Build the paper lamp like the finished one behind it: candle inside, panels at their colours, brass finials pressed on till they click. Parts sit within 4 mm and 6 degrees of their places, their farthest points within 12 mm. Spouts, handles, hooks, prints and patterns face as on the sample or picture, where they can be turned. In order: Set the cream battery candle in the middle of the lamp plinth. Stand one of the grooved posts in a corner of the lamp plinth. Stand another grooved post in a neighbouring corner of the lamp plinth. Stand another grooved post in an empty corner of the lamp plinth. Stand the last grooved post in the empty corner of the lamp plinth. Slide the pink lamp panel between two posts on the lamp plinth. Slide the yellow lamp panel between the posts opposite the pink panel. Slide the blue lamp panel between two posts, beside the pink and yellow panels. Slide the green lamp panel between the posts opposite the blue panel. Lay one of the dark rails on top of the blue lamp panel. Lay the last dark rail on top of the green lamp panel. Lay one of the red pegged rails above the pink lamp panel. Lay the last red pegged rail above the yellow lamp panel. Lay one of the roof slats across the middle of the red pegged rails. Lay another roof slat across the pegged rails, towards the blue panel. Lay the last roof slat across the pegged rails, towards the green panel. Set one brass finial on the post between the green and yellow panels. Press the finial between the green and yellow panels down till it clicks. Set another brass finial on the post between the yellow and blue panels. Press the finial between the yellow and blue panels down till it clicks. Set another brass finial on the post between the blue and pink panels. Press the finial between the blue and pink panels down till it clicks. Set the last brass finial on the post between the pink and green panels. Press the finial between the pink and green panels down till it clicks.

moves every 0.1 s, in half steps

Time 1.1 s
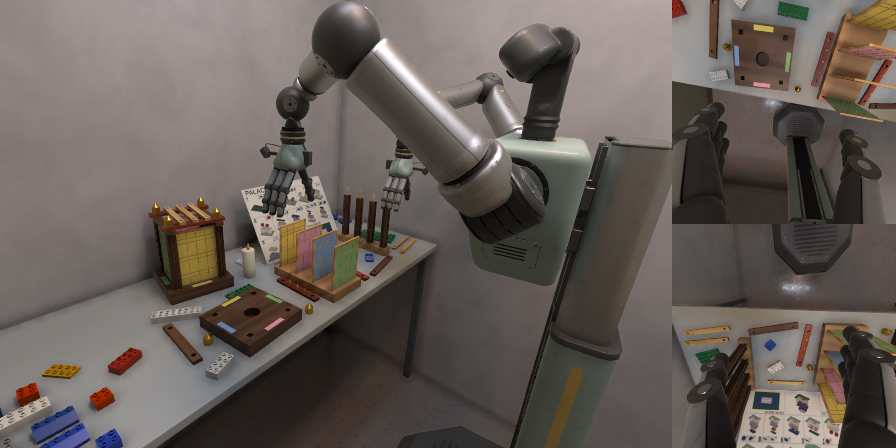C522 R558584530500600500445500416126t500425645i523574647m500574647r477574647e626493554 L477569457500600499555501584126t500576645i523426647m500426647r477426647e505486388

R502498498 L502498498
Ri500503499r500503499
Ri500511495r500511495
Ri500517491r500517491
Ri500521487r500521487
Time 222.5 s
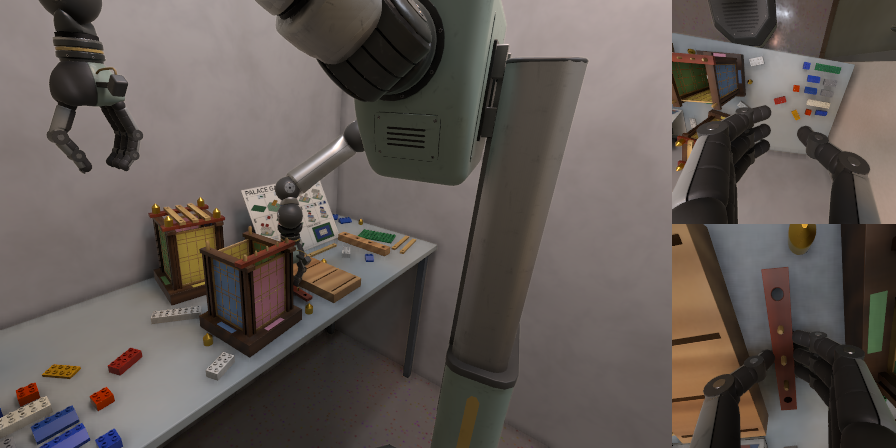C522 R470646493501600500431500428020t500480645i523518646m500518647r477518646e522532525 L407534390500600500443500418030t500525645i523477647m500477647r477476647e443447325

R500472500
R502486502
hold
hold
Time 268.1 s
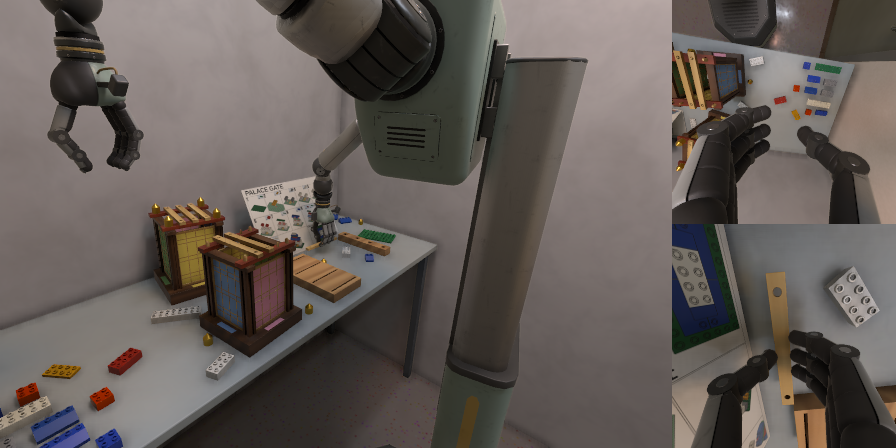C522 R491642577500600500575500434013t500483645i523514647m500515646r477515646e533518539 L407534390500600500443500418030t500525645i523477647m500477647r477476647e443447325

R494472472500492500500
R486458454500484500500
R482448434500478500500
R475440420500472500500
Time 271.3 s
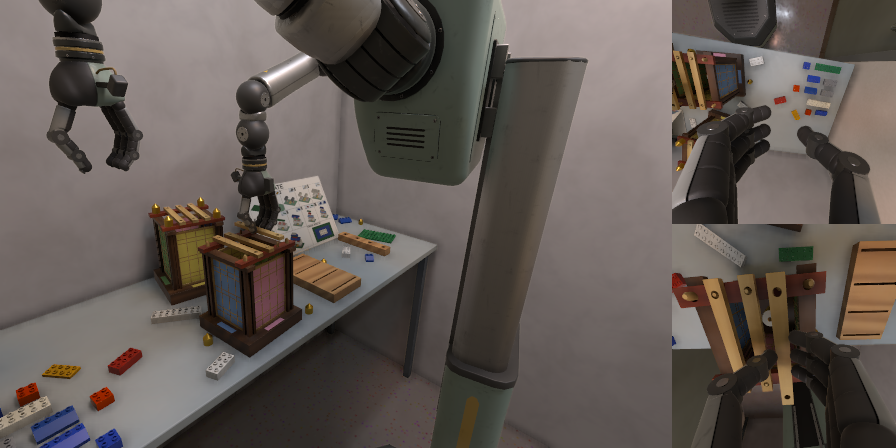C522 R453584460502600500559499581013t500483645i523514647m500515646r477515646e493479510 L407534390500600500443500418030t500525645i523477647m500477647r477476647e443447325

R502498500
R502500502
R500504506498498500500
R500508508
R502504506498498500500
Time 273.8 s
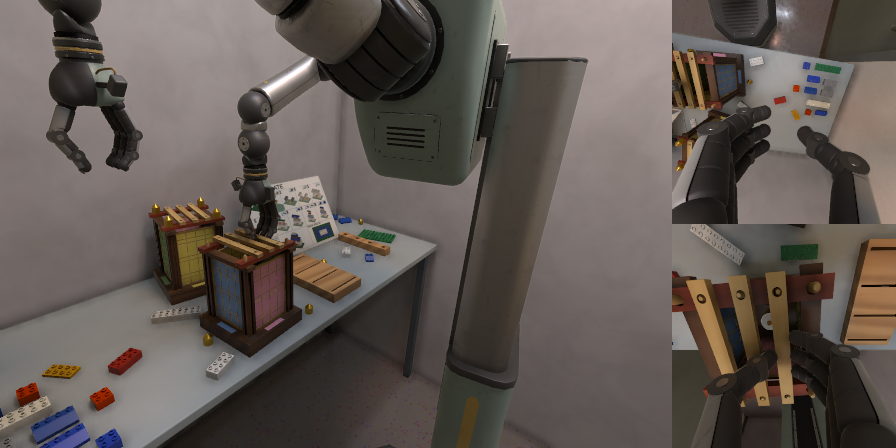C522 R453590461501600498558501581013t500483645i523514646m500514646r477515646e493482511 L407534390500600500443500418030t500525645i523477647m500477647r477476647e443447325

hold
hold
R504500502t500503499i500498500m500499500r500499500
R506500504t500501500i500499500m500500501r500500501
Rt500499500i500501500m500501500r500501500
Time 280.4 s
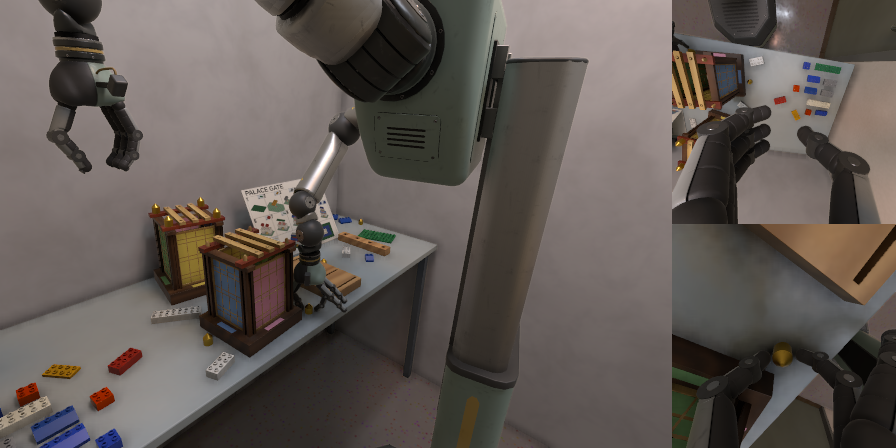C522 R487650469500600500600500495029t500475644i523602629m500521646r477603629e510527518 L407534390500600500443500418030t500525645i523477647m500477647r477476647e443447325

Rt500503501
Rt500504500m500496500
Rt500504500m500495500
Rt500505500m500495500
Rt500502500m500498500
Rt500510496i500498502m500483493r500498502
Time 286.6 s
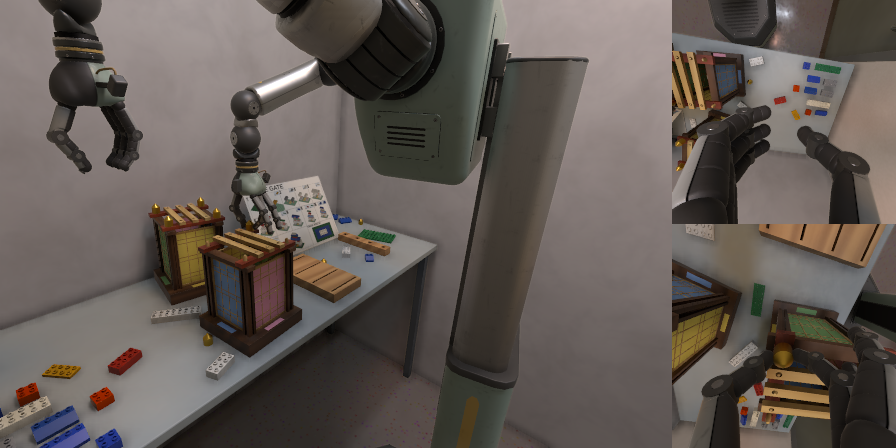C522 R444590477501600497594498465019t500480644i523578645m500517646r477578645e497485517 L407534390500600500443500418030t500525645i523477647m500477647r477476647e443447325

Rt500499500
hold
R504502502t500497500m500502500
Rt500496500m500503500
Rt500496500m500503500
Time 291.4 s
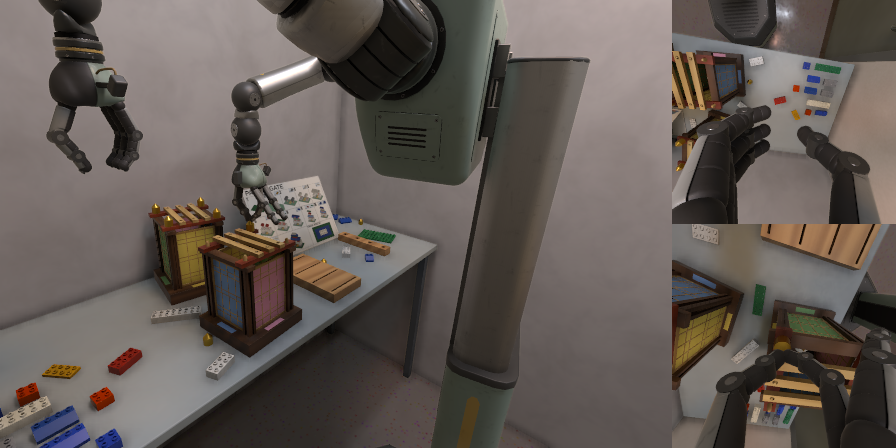C522 R444584478501600497594498465000t500493644i523595636m500505646r477595636e498482518 L407534390500600500443500418030t500525645i523477647m500477647r477476647e442447326

R504484502t500495501m500504500r500504497
R504474502t500492501m500509501r500504496
R506470502t500497501m500503501r500504496
R512478510t500496501m500504501
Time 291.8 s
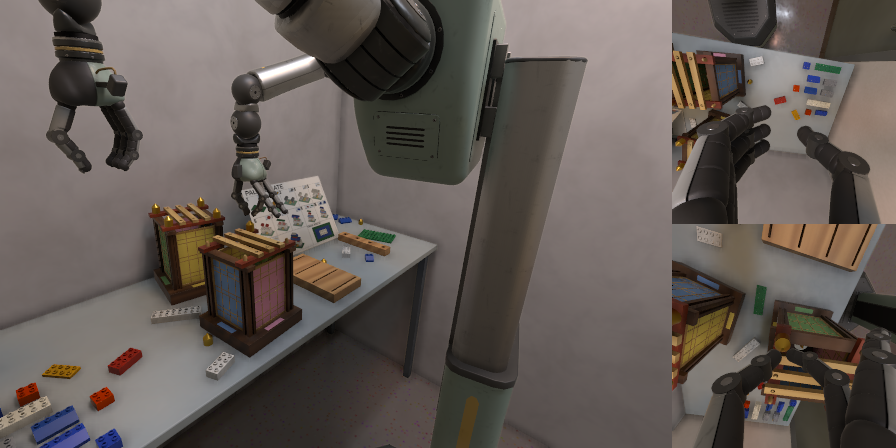C522 R444580478501600497594498465004t500488645i523595636m500510647r477597634e499479519 L407533390500600500443500418030t500525645i523477647m500477647r477476647e443447325

R518488520500502500500t500494500m500506500r500502498e512488512
R528506536t500491500m500509500
R536522550500504500500t500489500m500511500
R546540562500504500500t500488500m500512500r500504497
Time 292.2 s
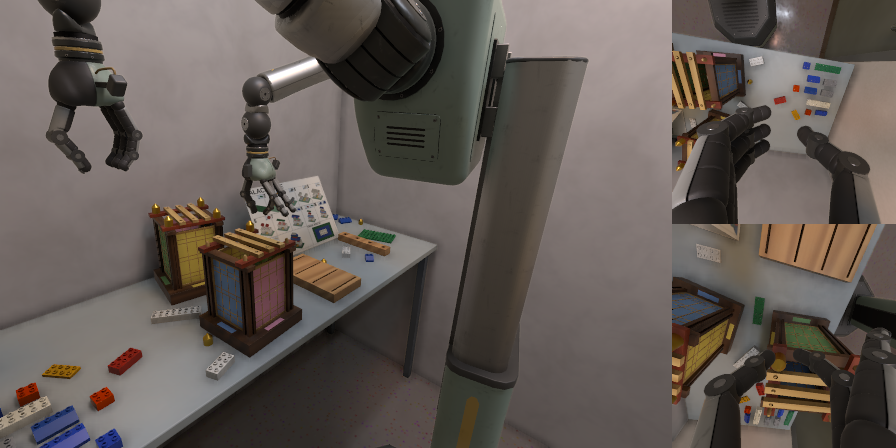C522 R450582487501600498593498463023t500479645i523595636m500520647r477595635e504479525 L407534390500600500443500418030t500525645i523477647m500477647r477476647e443447325

R552552568502506500500t500489500m500510500
R554560570502506500500r500505496
R557564572502506500500r500504496
R554564570500506500500r500504496e546530536
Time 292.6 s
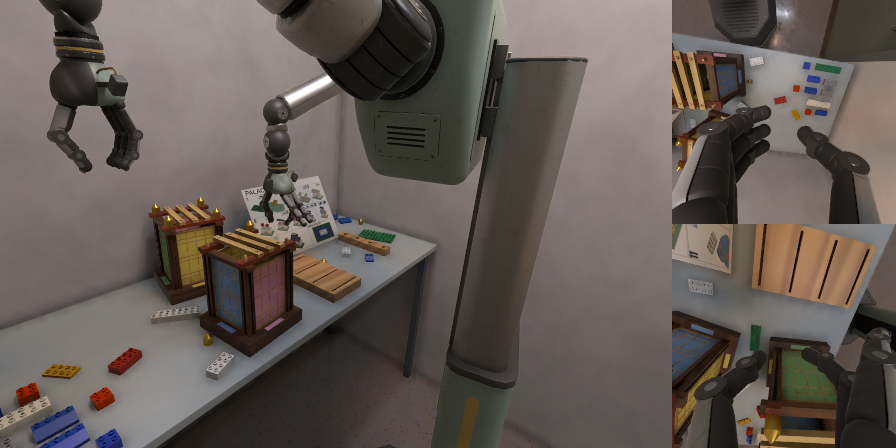C522 R462596502501600498591498459040t500470645i523595636m500528647r477599632e515485534 L407534390500600500443500418030t500525645i523477647m500477647r477476647e443447325

R552564568500508500500e542528530
R550564568502508502500r500503498
R552566566502508500500
R552566568502508500500r500504497e546542522
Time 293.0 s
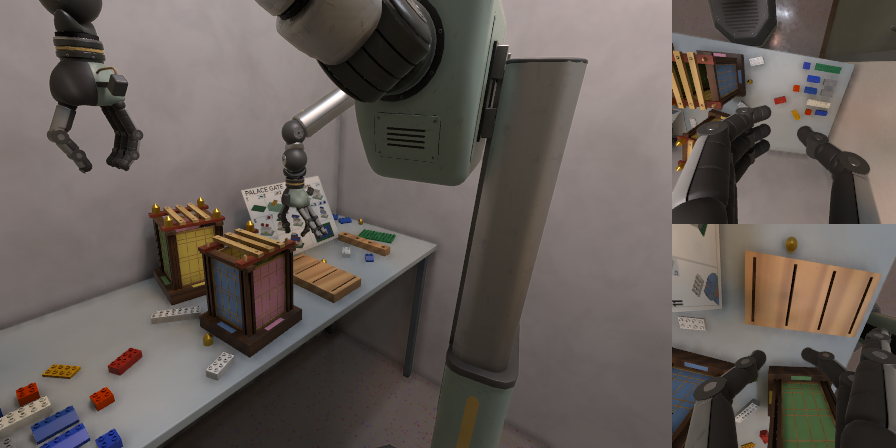C522 R473610517501600499589499454040t500470645i523595636m500528647r477601631e525492540 L407533390500600500443500418030t500525645i523477647m500477647r477476647e443447325

R552566568502508502500e548550520
R552566568500508502500r500501499
R552566566500506500500
R550568566502506500500e536548506
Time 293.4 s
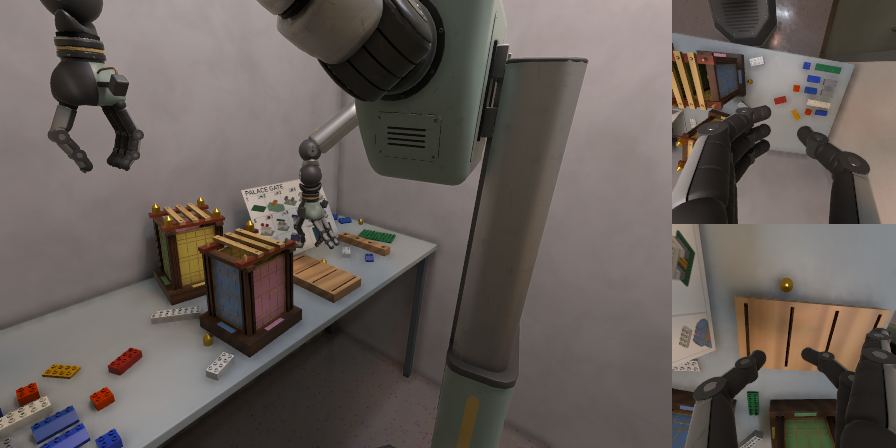C522 R484625531501600499586499450040t500470645i523595636m500528647r477601631e535501544 L407533390500600500443500418030t500525645i523477647m500477647r477476647e443447325

R548568564502506500500r500502498e538546504
R546564558502506500500
R538556550
R528544536500504502500
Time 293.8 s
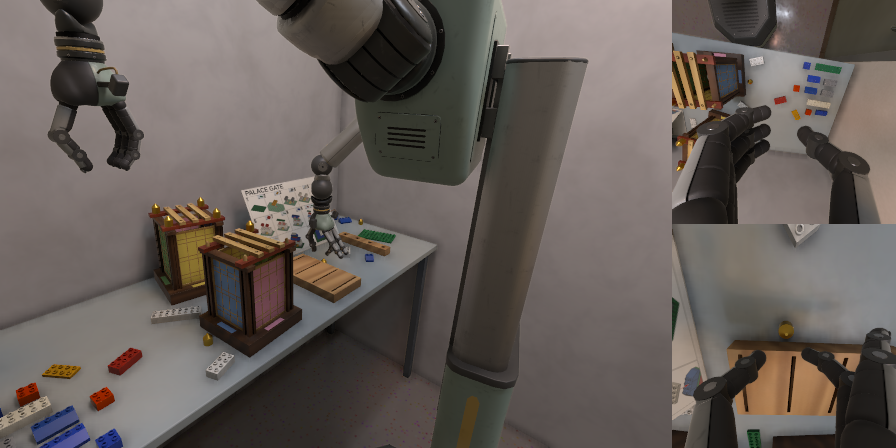C522 R493639544501600500584499446040t500470645i523595636m500528647r477601631e541510544 L407533390500600500443500418030t500525645i523477647m500477647r477476647e443447325

R518532522
R510514508
R504504500
hold
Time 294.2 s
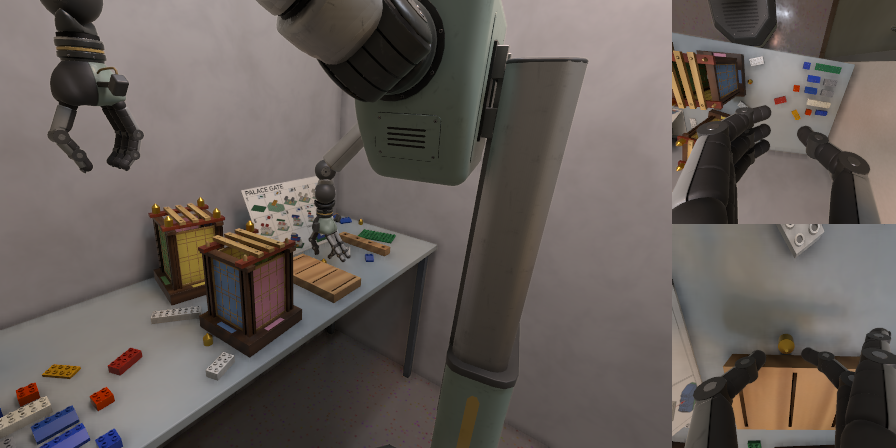C522 R494642546500600500584500446040t500470645i523595636m500528647r477601631e542512544 L407534390500600500443500418030t500525645i523477647m500477647r477476647e443447325

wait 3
R500496498
hold
R500498498
hold
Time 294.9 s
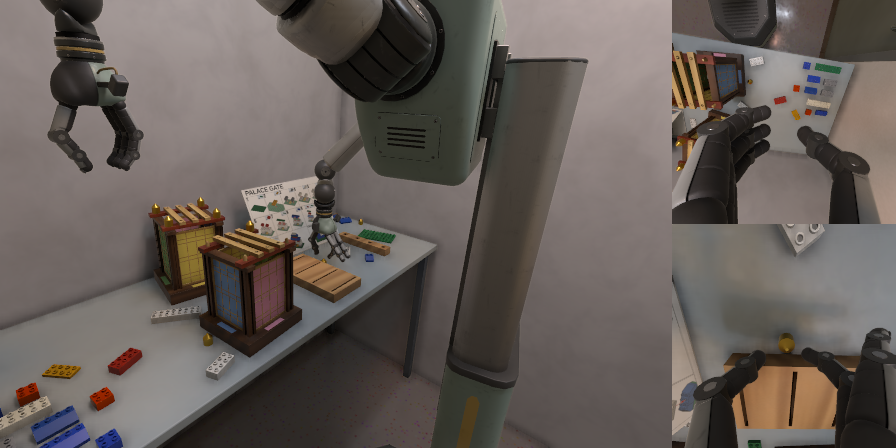C522 R494642546500600500584500446040t500470645i523595636m500528647r477601631e542512544 L407534390500600500443500418030t500525645i523477647m500477647r477476647e443447325

hold
hold
R504506496
R506516494
R506526492
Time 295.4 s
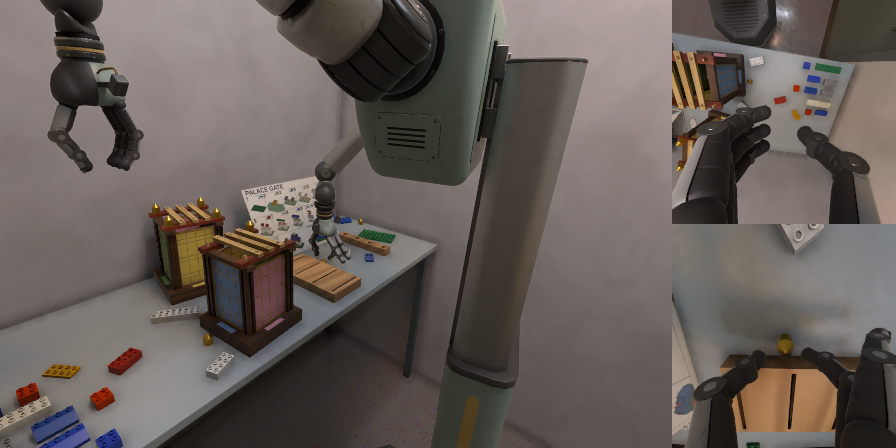C522 R494644545500600500584500446040t500470645i523595636m500528647r477601631e542513543 L407534390500600500443500418030t500525645i523477647m500477647r477476647e443447325

R504532494t500502500i500508493m500498500r500502498
R504528496t500503499m500496499
R502520498t500510497i500505496m500485496r500499500
R502510498t500501500i500505496m500499500r500502498
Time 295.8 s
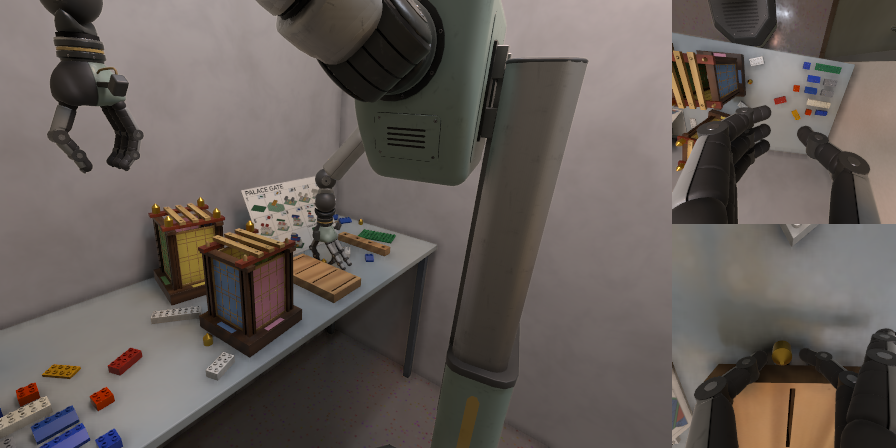C522 R495650544500600500584500446032t500473644i523599633m500523645r477599632e540517541 L407534390500600500443500418030t500525645i523477647m500477647r477476647e443447325

Rt500507499i500502498m500491498r500502499
Rt500498501i500503497m500506502r500504496
Rt500499501m500502501r500504496
Rt500502501m500499502
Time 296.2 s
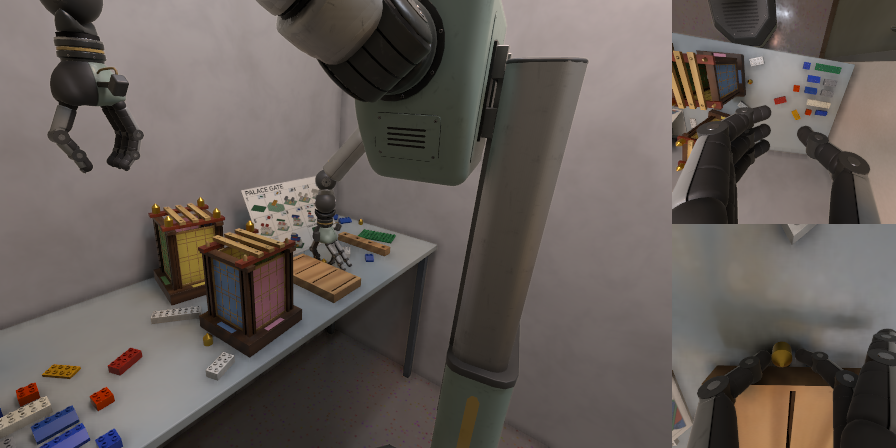C522 R495650544500600500584500446029t500475644i523599632m500522646r477601630e540518541 L407534390500600500443500418030t500525645i523477647m500477647r477476647e443447325

Rt500504501
Rm500495500
Rt500505500m500494500
Rt500506500m500494500
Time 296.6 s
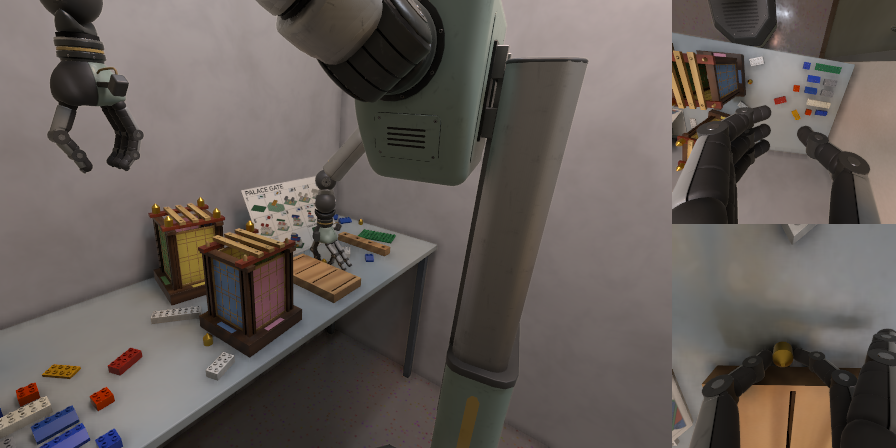C522 R495650544500600500584500446021t500479645i523599632m500518647r477603629e540518541 L407534390500600500443500418030t500525645i523477647m500477647r477476647e443447325

Rt500502499m500498499
Rt500512495i500502498m500481491r500497503
Rt500524489i500499501m500465480r500495504
Rt500531483i500496503m500456470r500494505
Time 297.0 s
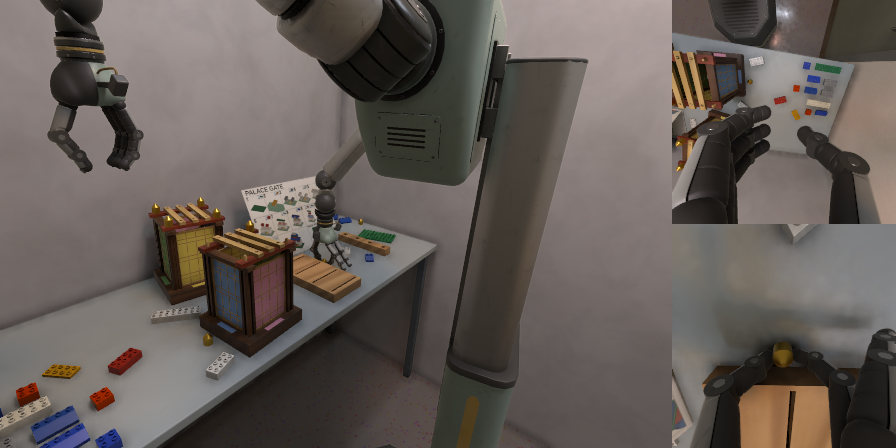C522 R495650544500600500584500446017t500481645i523598633m500516646r477601631e540518541 L407534390500600500443500418030t500525645i523477647m500477647r477476647e443447325

Ri500494504m500457471r500494505
R500490498t500527486i500494505m500460474r500494505
R500480500t500521491i500493504m500466481r500493505
R500470500t500515495i500493504m500474488r500493505
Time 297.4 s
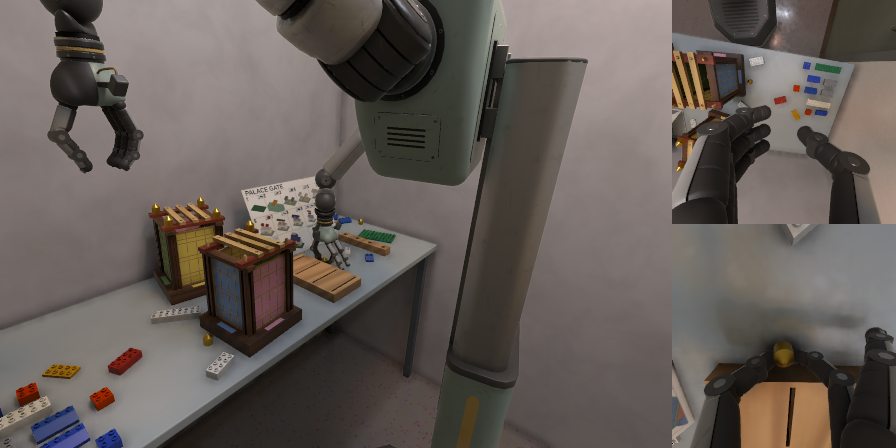C522 R495649545500600500584500446015t500483644i523591638m500515646r477593637e541517542 L407534390500600500443500418030t500525645i523477647m500477647r477476647e443447325

R502464498t500512496i500493504m500478490r500493504
R502466500t500515494i500493504m500475488r500493504
R500472500t500519492i500493504m500471485r500493504
Rt500522490i500494503m500467482r500493504
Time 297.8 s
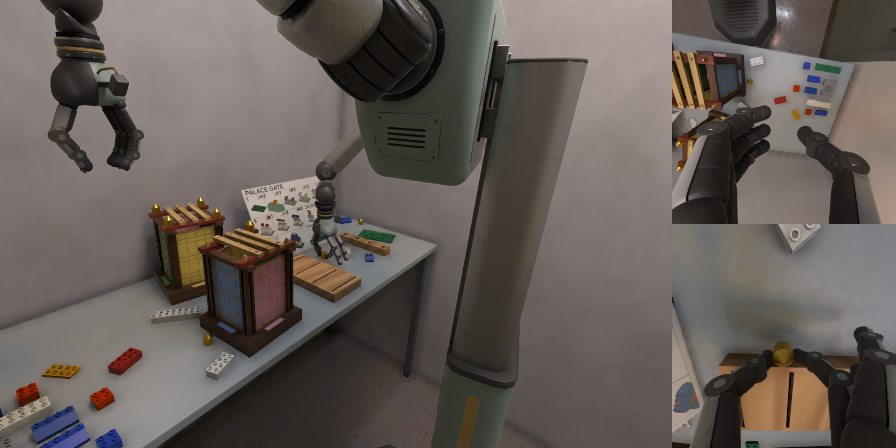C522 R495642544500600500584500446016t500482644i523582643m500515646r477585642e543512544 L407533390500600500443500418030t500525645i523477647m500477647r477476647e443447325

Rt500524488m500463478r500494503
Rt500527486m500460474
Rt500529484i500498501m500457470
R502494498t500529485r500498501
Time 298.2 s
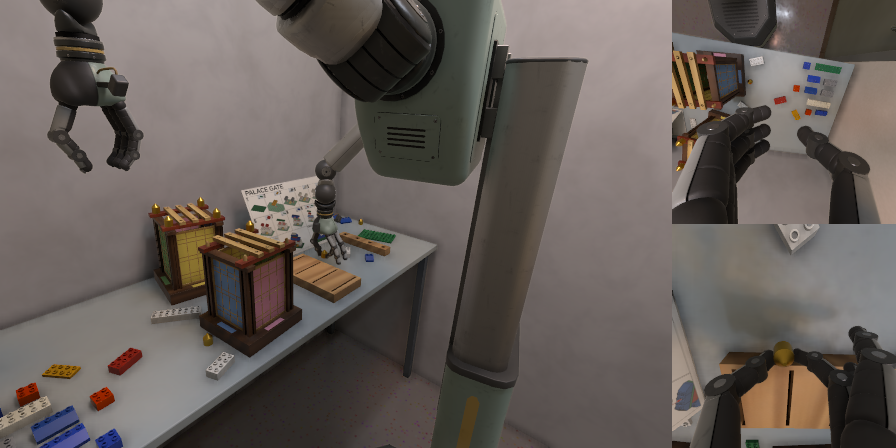C522 R495642544500600500584500446015t500483644i523579645m500515646r477579645e543512544 L407534390500600500443500418030t500525645i523477647m500477647r477476647e443447325

R498484494i500499500
R490470486t500528485
R480450474500502500500
R474436462500504500500e486468504
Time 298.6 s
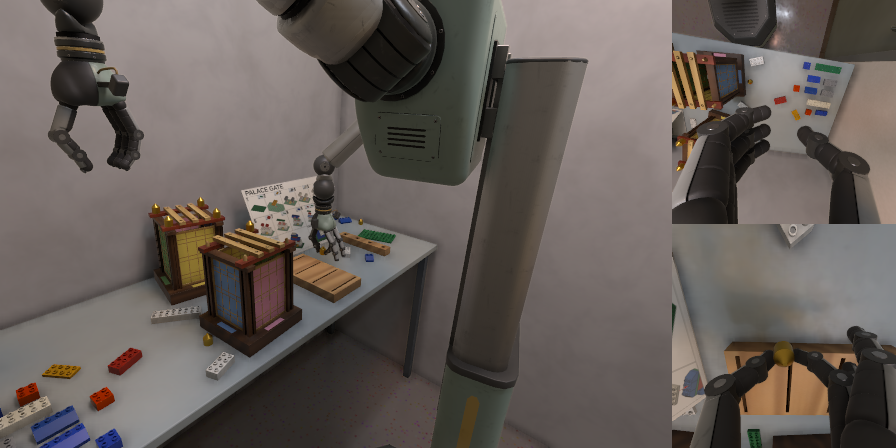C522 R492636541500600500584500445014t500483644i523577645m500515646r477578645e544509545 L407534390500600500443500418030t500525645i523477647m500477647r477476647e443447325

R466426452500506500500
R462420444498506498500
R460416442498506498500
R460418444498506500500
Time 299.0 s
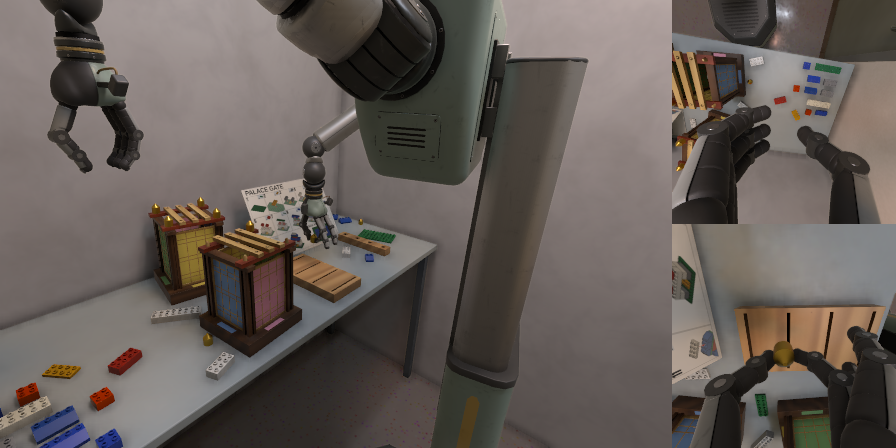C522 R484619530501600499581499441014t500483644i523578645m500515646r477578645e541501546 L407534390500600500443500418030t500525645i523477647m500477647r477476647e443447325

R458418442498506500500
R460420442498506500500
R458420440498506500500e460466488
R458422440498506500500e454466484
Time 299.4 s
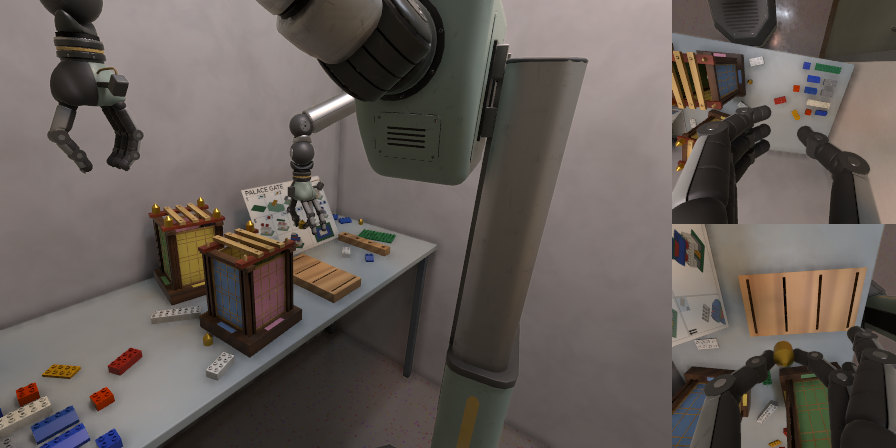C522 R475602518500600498578499437014t500483644i523578645m500515646r477578645e535495544 L407534390500600500443500418030t500525645i523477647m500477647r477476647e443447325

R454426436498508500500e446470480
R454434436498508500500
R454438434498506500500
R452442430498506500500e436456462
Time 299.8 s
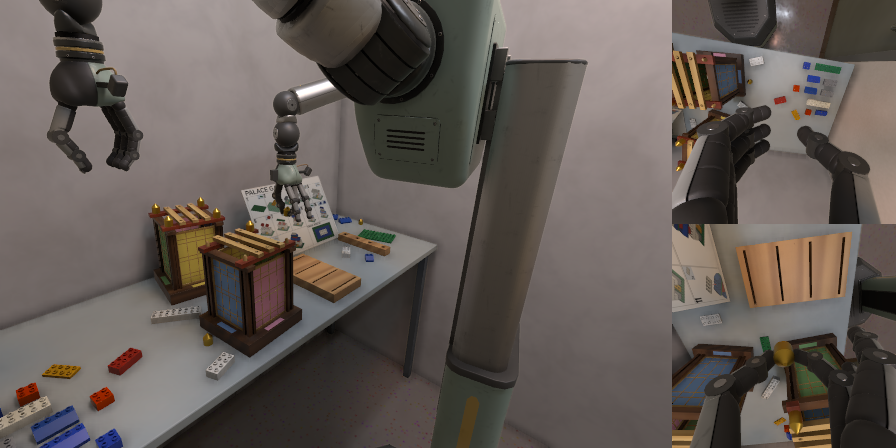C522 R464587504499600496575498433014t500483644i523578645m500515646r477578645e524488540 L407534390500600500443500418030t500525645i523477647m500477647r477476647e443447325

R452452430498508500500e434460456
R452458430498506500500e438464454
R451468428498506500500e436468446
R447474428498506500500e438476444
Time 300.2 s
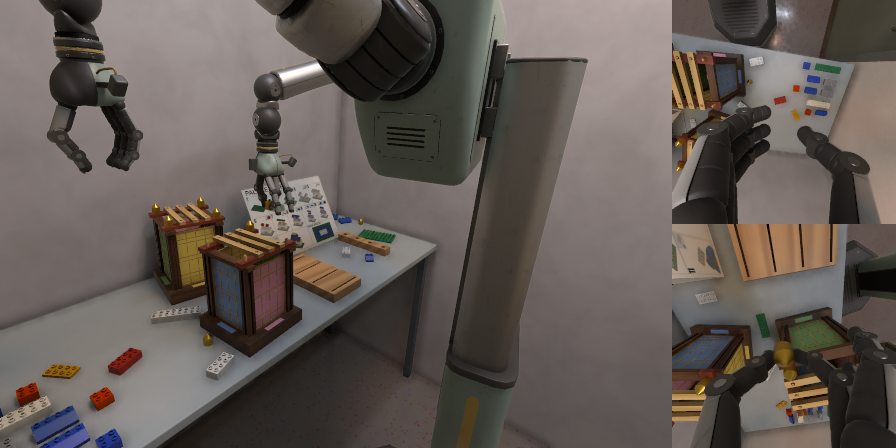C522 R453578489499600495571497430014t500483644i523578645m500515646r477578645e510479530 L407534390500600500443500418030t500525645i523477647m500477647r477476647e443447325

R449486426498506500500
R447492424498506500500
R445502420498506502500
R443510418498506502500
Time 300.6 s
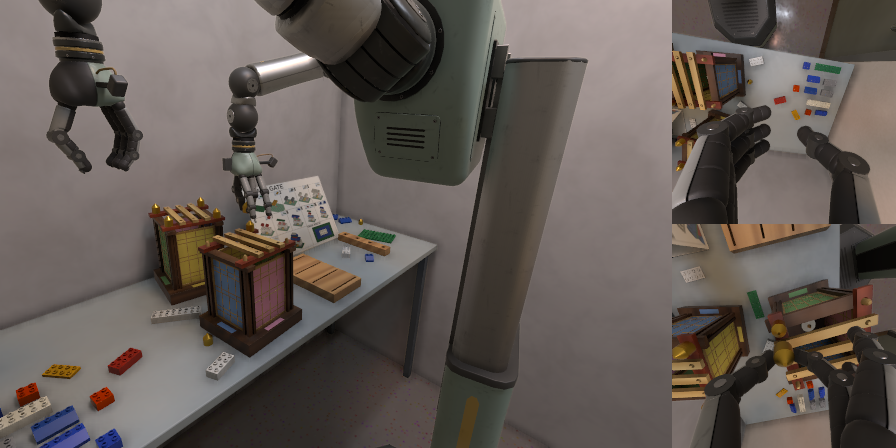C522 R440577472499600494568496426014t500483644i523578645m500515646r477578645e497480517 L407534390500600500443500418030t500525645i523477647m500477647r477476647e443447325

R443514418498506502500
R443516420498506502500
R449518428
R460518440498504500500
